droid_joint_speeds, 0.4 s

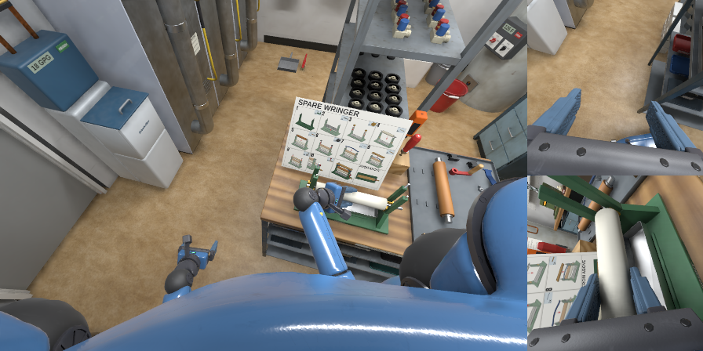R joints -8 -14 111 -61 -92 -42, 378 -371 968, 14 -86 -49, -64 30 -71, 44. L joints 3 -36 108 18 -32 148, 334 193 822, 66 -13 -74, -27 -96 -8, 94. Torso joints 772. Base. Camera 96 -11 1682, 50 -8 -86, -16 -99 0

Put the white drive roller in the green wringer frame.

[0.00, 0.00, 0.00, 0.00, 0.00, 0.00, 0.37, 0.00, 0.00, 0.00, 0.00, 0.00, -0.01, 0.00, 0.000, 0.000, 0.000, 0.000]
